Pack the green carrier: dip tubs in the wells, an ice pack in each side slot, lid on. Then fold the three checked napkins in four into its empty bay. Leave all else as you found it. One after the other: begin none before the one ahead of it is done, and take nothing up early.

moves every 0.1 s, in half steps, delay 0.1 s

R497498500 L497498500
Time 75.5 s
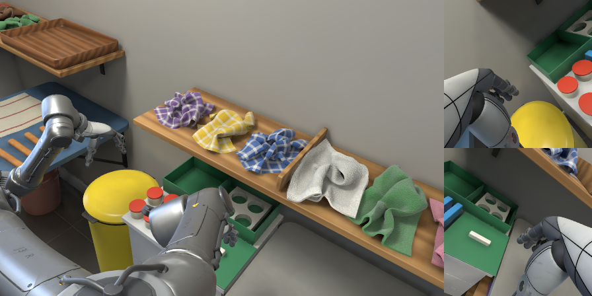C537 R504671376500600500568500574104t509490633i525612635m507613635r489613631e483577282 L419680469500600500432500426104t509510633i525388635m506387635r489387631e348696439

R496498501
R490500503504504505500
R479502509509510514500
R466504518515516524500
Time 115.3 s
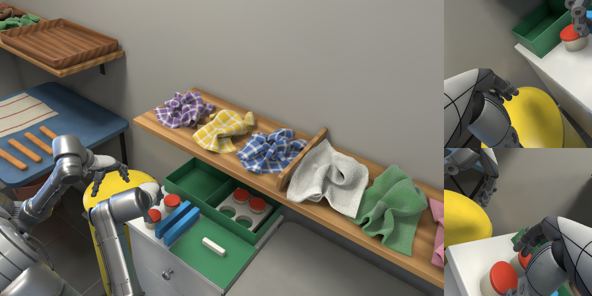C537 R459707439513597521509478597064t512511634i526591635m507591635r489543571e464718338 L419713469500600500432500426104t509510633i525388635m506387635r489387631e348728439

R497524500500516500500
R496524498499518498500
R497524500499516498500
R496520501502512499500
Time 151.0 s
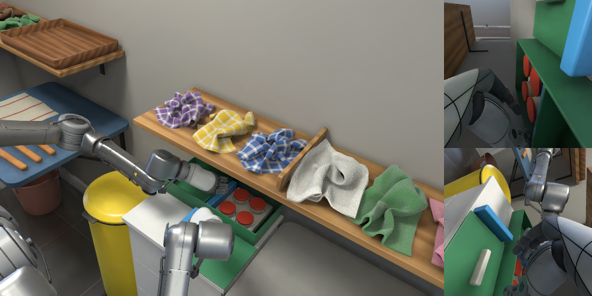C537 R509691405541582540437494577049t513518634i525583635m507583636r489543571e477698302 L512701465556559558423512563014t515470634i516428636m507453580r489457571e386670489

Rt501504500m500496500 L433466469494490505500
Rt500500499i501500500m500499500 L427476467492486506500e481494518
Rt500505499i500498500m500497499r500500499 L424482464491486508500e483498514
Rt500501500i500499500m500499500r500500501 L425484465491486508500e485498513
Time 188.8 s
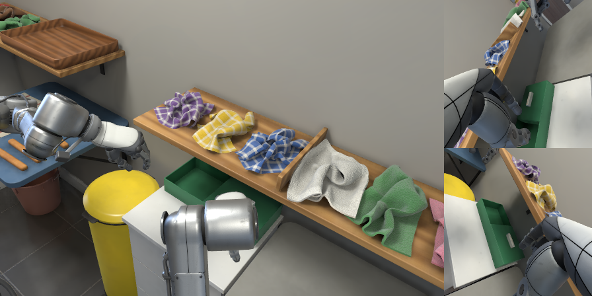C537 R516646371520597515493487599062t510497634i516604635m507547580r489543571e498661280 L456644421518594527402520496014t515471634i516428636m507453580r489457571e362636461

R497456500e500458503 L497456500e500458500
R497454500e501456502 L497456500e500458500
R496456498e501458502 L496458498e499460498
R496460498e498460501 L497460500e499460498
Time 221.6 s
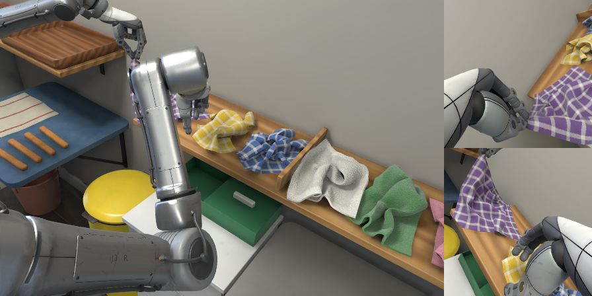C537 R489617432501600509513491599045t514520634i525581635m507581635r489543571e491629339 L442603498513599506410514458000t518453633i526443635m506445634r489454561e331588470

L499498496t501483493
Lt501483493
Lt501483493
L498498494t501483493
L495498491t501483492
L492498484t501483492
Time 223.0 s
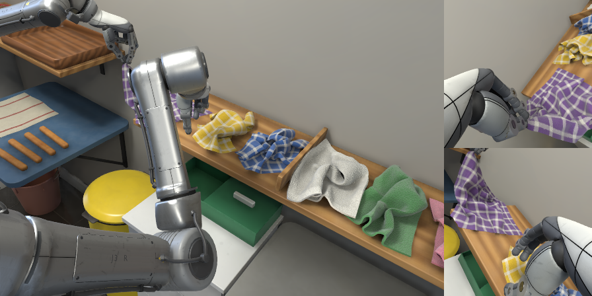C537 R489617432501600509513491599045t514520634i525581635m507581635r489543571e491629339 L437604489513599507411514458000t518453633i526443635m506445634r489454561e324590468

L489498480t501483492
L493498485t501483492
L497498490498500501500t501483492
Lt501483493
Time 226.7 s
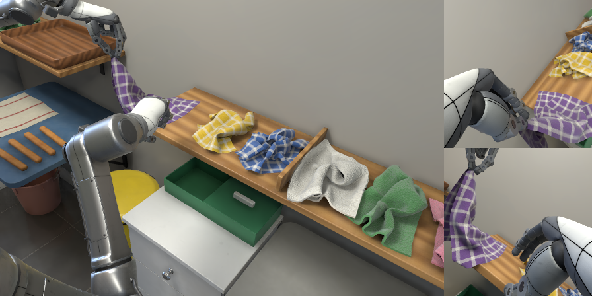C537 R464624432515578561533437571046t514520634i525581635m507581635r489543571e464655316 L433593476521597510412523458000t518453633i526443635m506445634r489454561e320587468

R455518495532512497500e451526460 L498480481502500496500t501483493
R455518495532512497500e450524464 L499480483t501483493
R455518495532512497500e449520466 L499484486502502499500t501483493
R455518495532512497500e452516472 L498488488502500499500t501483492
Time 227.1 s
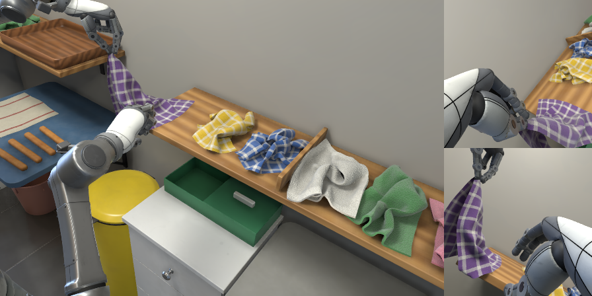C537 R456626432522564574537424554046t514520634i525581635m507581635r489543571e452661308 L433590474523597510413525458000t518453633i526443635m506445634r489454561e320586468

R456516497530512496500e464510481 L499494493502500499500t501483492
R459516497526510497500e485504491 L501496494t501483492
R467514498522506498500e502500499 Lt501483493
R480508498514504499500e504498502 Lt501483493
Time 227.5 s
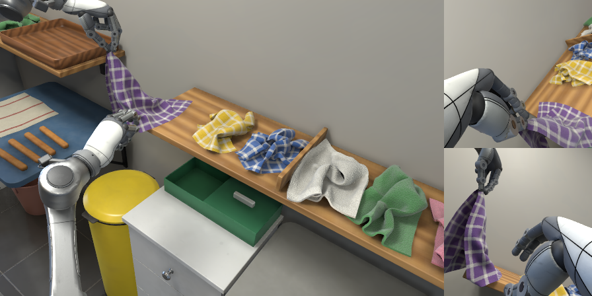C537 R447629432530547583538414535046t514520634i525581635m507581635r489543571e447662305 L432589473523597511413526459000t518453633i526443635m506445634r489454561e320586468

R490504498510502500500 Lt501483493
Lt501483493
Lt501483493
R500498497 Lt501483493
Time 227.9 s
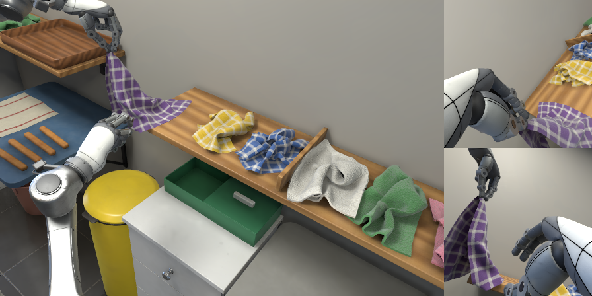C537 R445630432532542585538412529046t514520634i525581635m507581635r489543571e448662305 L433589473523597511413526459000t518453633i526443635m506445634r489454561e320586468

Lt501483493
Lt501483493
Lt501483492
Lt501483492
Lt501483492
L499496493502500499500t501483493
L497494490t501483493
L493490485502500496500t501483493
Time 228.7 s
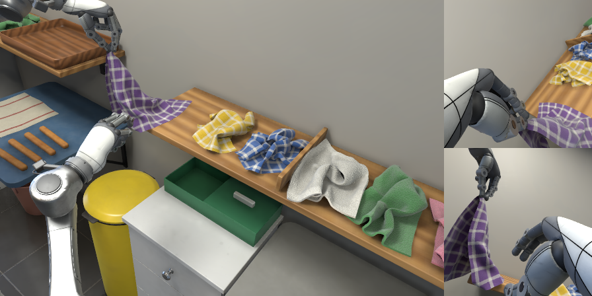C537 R445630432532542585538412529046t514520634i525581635m507581635r489543571e448662305 L432588472524596512413527459000t518453633i526443635m506445634r489454561e319586468

L493488482502500496500t501483493
L494488479503500495500t501483493
L494488479503500495500t501483493
L493490482502500496500t501483493
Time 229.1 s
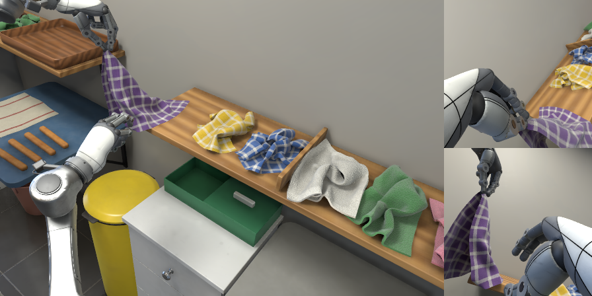C537 R445630432532542585538412529046t514520634i525581635m507581635r489543571e448662305 L431586469528595514414531459000t518453633i526443635m506445634r489454561e317586467

L493490482502500496500t501483493
L495490484502500496500t501483492
L496490485502500496500t501483492
L498494488t501483493
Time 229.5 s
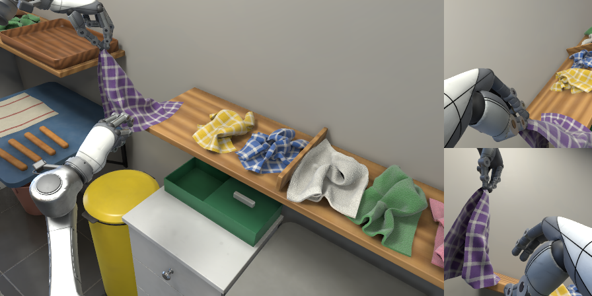C537 R445630432532542585538412529046t514520634i525581635m507581635r489543571e448662305 L430585466531594515415534460000t518453633i526443635m506445634r489454561e316587467

L499496493t501483493
Lt501483493
L499498496t501483493
Lt501483493
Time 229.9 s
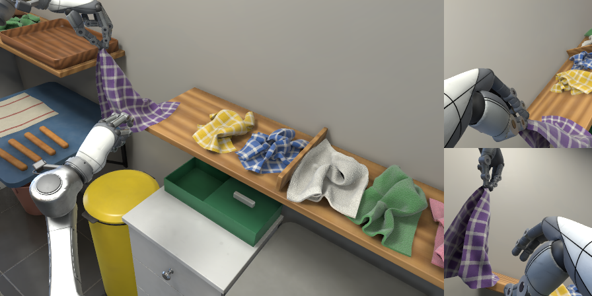C537 R445630432532542585538412529046t514520634i525581635m507581635r489543571e448662305 L430584466531594515415534460000t518453633i526443635m506445634r489454561e316587467

Lt501483493
Lt501483493
Lt501483492
Lt501483492
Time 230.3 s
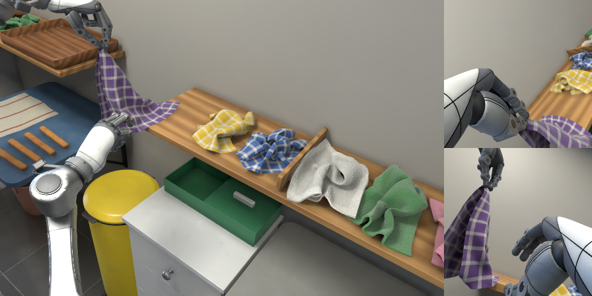C537 R445630432532542585538412529046t514520634i525581635m507581635r489543571e448662305 L429584466531594515415534460000t518453633i526443635m506445634r489454561e316587467

Lt501483493
Lt501483493
Lt501483493
Lt501483493
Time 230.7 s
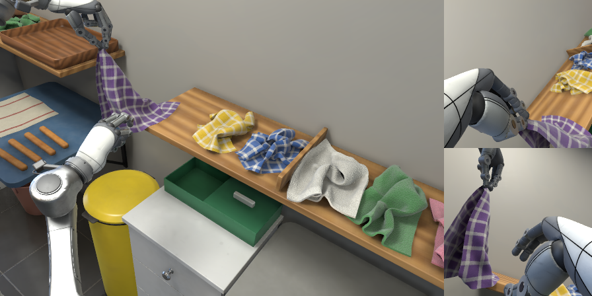C537 R445630432532542585538412529046t514520634i525581635m507581635r489543571e448662305 L429584466531594515415534460000t518453633i526443635m506445634r489454561e316587467

Lt501483493
Lt501483493
Lt501483492
R500502497 L500496497t501483492
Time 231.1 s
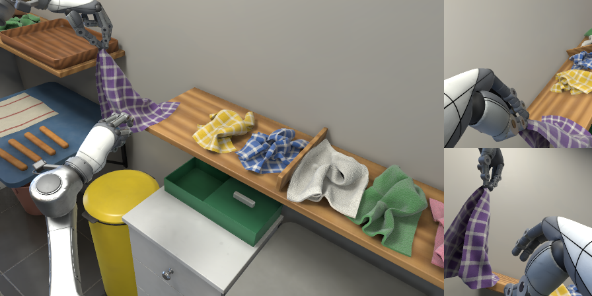C537 R445630432532542585538412529046t514520634i525581635m507581635r489543571e448662305 L429584466531594515415534460000t518453633i526443635m506445634r489454561e316587467

R500508497e500512503 Lt501483493e500500503
R500516497e498520504 Lt501483493e501502504
R500520497e498526504 Lt501483493e505506506
R500522497e500526503 Lt501483493e507508505
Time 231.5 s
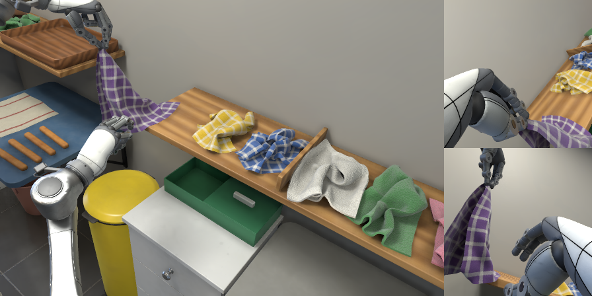C537 R445633433532542585538412529046t514520634i525581635m507581635r489543571e447665305 L429584466531594515415534460000t518453633i526443635m506445634r489454561e316587468

R499528496e501530502 Lt501483493e508512506
R499532496e503534503 Lt501483493e508512506
R500536497e501538504 Lt501483492e511514507
R500538497e500540503 Lt501483492e511514507
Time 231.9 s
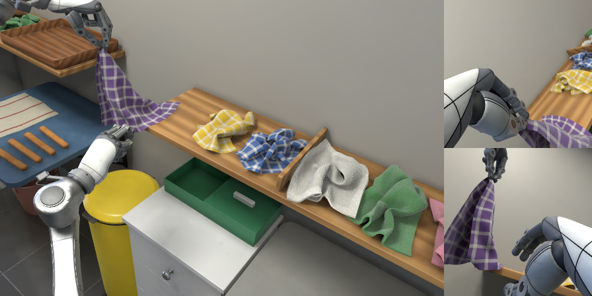C537 R445641432532542585538412529046t514520634i525581635m507581635r489543571e447673305 L429584466531594515415534460000t518453633i526443635m506445634r489454561e318589469

R500540497e500542503 Lt501483493e511514507
R500542497e501542502 Lt501483493e511516507
R502544496e501542502 Lt501483493e512516505
R502544496e501542502 Lt501483493e512516505
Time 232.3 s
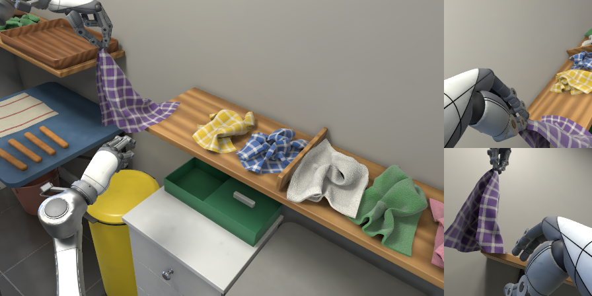C537 R445650432532542585538412529046t514520634i525581635m507581635r489543571e447682305 L429584466531594515415534460000t518453633i526443635m506445634r489454561e320592470

R500542497e500542503 Lt501483493e512516505
R500538497e501542504 Lt501483493e514516504
R499538496e501542504 Lt501483492e514518504
R499536496e501542504 Lt501483492e514518504
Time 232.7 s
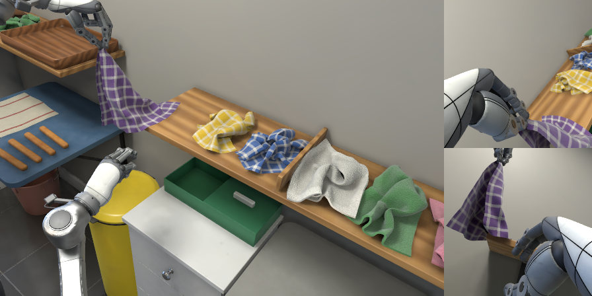C537 R445659432532542585538412529046t514520634i525581635m507581635r489543571e448691305 L429584466531594515415534460000t518453633i526443635m506445634r489454561e322595471

R500532497e499536506 Lt501483493e513516503
R500526497e499530506 Lt501483493e510514502
R500522497e500524503 Lt501483493e508512501
R500518497e500518503 Lt501483493e506510501
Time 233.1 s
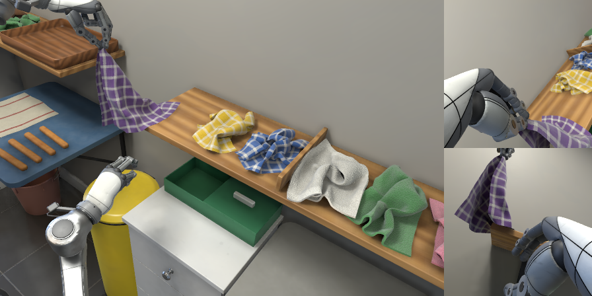C537 R445665432532542585538412529046t514520634i525581635m507581635r489543571e447698305 L429584466531594515415534460000t518453633i526443635m506445634r489454561e324598471

R500514497e500514503 L501500494t501483493
R500510497e501508502 Lt501483493
Re503502503 Lt501483492
L500498497t501483492
